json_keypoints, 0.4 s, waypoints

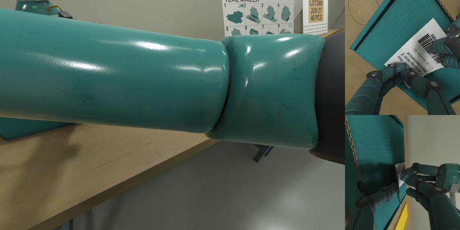R 482 256 117, 85 37 -38, 35 16 92, 13, tips 0 -16 145, 12 14 146, -12 14 146. L 554 287 95, 3 0 -100, -92 40 -3, 0, tips 0 4 143, 12 -1 145, -12 -1 145. Base. Head 0 40. Camera 191 0 235, 77 0 -64, 0 -100 0
{"right": {"points": [380.2, 211.7, 163.4, 475.8, 253.5, 101.9, 487.5, 258.9, 132.7], "thumb": [0.0, -16.5, 144.9], "index": [11.5, 13.9, 146.4], "middle": [-11.5, 14.2, 146.3]}, "left": {"points": [550.5, 287.5, 214.9, 545.1, 291.3, 94.7, 563.4, 283.2, 95.3], "thumb": [0.0, 3.9, 143.2], "index": [11.5, -0.9, 144.9], "middle": [-11.5, -1.2, 144.7]}, "base": [0.0, 0.0, 0.000], "head": [0.003, 0.700]}

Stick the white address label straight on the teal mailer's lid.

{"right": {"points": [382.0, 212.7, 165.4, 476.9, 254.3, 101.9, 490.1, 260.4, 137.1], "thumb": [0.0, -20.2, 145.0], "index": [11.5, 15.2, 146.3], "middle": [-11.5, 14.5, 146.3]}, "left": {"points": [549.4, 288.7, 203.0, 542.6, 291.9, 82.8, 561.0, 283.9, 83.2], "thumb": [0.0, -8.7, 137.1], "index": [11.5, 8.7, 140.7], "middle": [-11.5, 7.5, 141.1]}, "base": [0.0, -0.1, 0.000], "head": [0.001, 0.700]}
